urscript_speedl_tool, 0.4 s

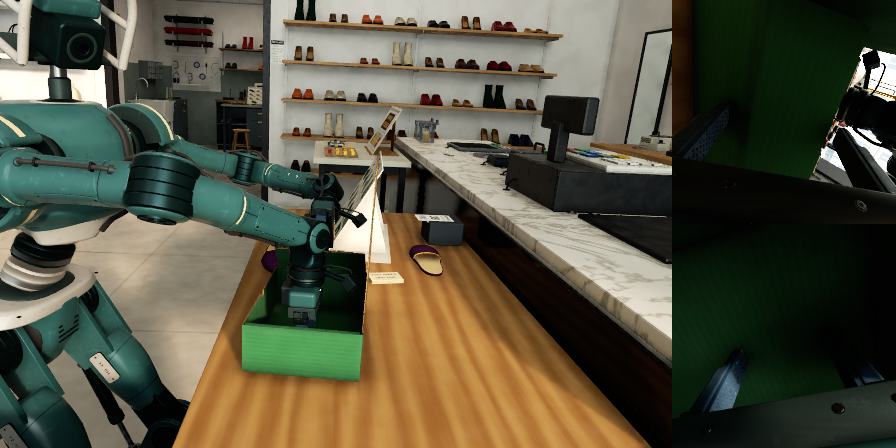R -35 469 875, 1 100 0, -11 0 -99, 80. L -20 364 1054, -7 55 -83, -5 -83 -55, 107. Base. Camera 484, 1 26 96, 100 -5 0

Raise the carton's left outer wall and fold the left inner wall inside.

speedl(in_tool([0.006, 0.002, -0.025, 0.00, 0.00, 0.00]), a=5) # right
rq_move(69) # right
speedl(in_tool([-0.001, 0.000, -0.001, 0.01, 0.00, 0.01]), a=5) # left
rq_move(8) # left
set_base([0.000, 0.000, 0.000])
